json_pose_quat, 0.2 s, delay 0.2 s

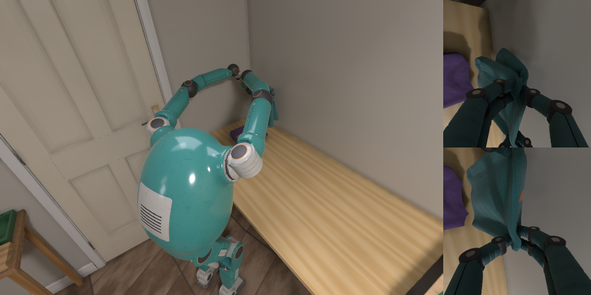R 742 1 1031, 62 -25 -74, 67 -32 67, 2, tips 0 -13 144, 12 6 146, -12 6 146. L 797 118 1029, 56 -36 -75, 67 -33 66, 0, tips 0 10 144, 12 -7 145, -12 -6 147. Base. Camera -451 -597 1654, 61 53 -59, 59 -80 -12
{"right": {"position": [0.742, 0.001, 1.031], "rotation": [0.293, 0.785, 0.505, 0.204], "gripper": 0.002, "thumb": [0.000, -0.013, 0.144], "index": [0.012, 0.006, 0.146], "middle": [-0.012, 0.006, 0.146]}, "left": {"position": [0.797, 0.118, 1.029], "rotation": [0.320, 0.800, 0.483, 0.156], "gripper": 0.000, "thumb": [0.000, 0.010, 0.144], "index": [0.012, -0.007, 0.145], "middle": [-0.012, -0.006, 0.147]}, "base": [0.000, 0.000, 0.000]}

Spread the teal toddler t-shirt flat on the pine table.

{"right": {"position": [0.743, 0.001, 1.030], "rotation": [0.297, 0.788, 0.500, 0.205], "gripper": 0.000, "thumb": [0.000, 0.015, 0.128], "index": [0.012, -0.016, 0.134], "middle": [-0.012, -0.017, 0.134]}, "left": {"position": [0.800, 0.117, 1.030], "rotation": [0.322, 0.801, 0.478, 0.159], "thumb": [0.000, -0.017, 0.127], "index": [0.012, 0.013, 0.135], "middle": [-0.012, 0.019, 0.134]}, "base": [0.000, 0.000, -0.001]}
